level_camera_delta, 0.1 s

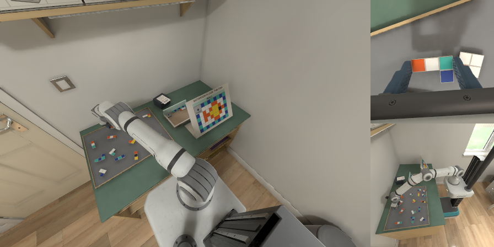R -563 776 605, -9 97 22, 92 0 39, 65. Base. Head -36 51. Camera 827, 0 78 63, 100 0 0

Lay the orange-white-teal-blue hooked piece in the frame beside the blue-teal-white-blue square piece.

R564486512500498500497 B500500500
